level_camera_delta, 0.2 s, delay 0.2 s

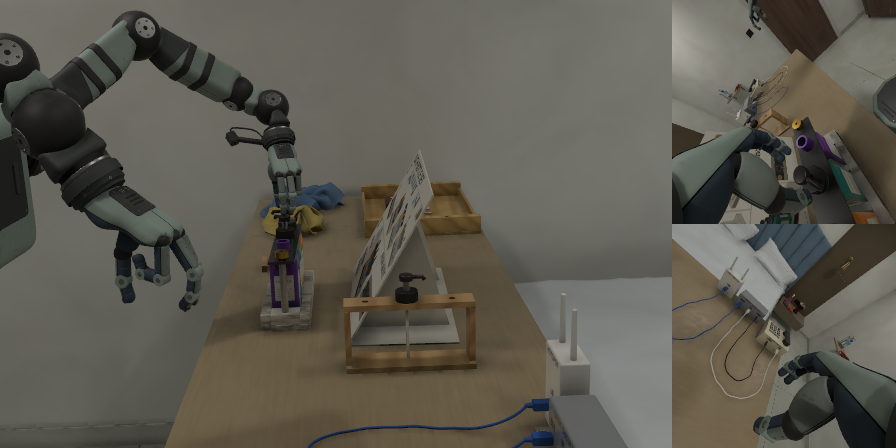R -196 296 863, -1 100 0, 95 1 -30, 55, tips 12 6 104, 20 73 105, 5 73 106, -8 34 56. L -120 398 1653, -1 100 0, -32 0 95, 46, tips 12 -10 105, 20 -68 106, 6 -69 106, -8 -34 55. Base. Camera 603, -1 26 97, 100 5 0

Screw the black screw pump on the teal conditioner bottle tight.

R500500500500500500501t500501501i500500500m500500500r500500500 L501500499500407500501t500500500i500500500m500500500r500500500 B500500500
